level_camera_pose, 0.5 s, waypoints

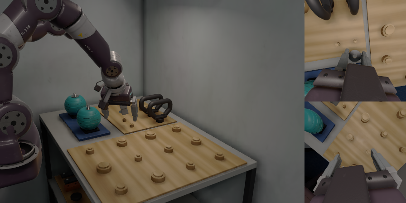R -107 404 993, 7 91 41, 99 0 -17, 94. L -120 484 1254, 21 98 4, 19 0 -98, 38. Base. Camera 579, 0 33 94, 100 -1 0
R473601498507591541599500483094 L470621564521598504519500402038 B500500500

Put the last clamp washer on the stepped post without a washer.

R473601498507591541598500483094 L445605557521598504519500402030
